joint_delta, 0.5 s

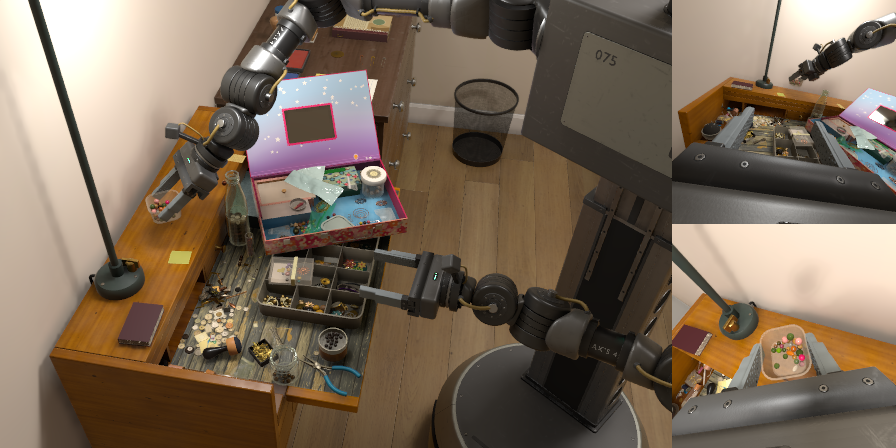R joints 78 72 -109 85 -15 -27 -66, 608 -637 948, 70 -28 -65, -37 -93 0, 58. L joints 30 5 -80 92 14 -13 -151, 448 -218 960, 48 -88 -4, -88 -48 0, 80. Torso joints 816. Camera 1059 330 1848, -50 -53 -69, -73 69 0

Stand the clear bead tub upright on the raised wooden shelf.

R458457474417554522524495 L499500500498500503500500 T501
